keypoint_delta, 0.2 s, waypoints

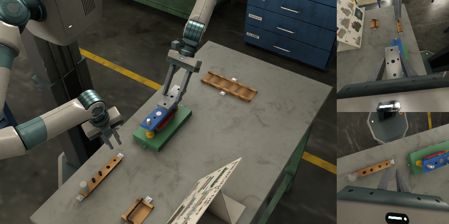R -258 1093 854, 11 98 16, 87 -17 46, 22. L -46 1051 1047, -37 77 -52, -81 1 58, 54. Base. Camera 1214, -4 74 67, 100 6 0

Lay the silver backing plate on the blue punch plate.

R477515479492500476483506490 L461514483507498493489498506 B500500500
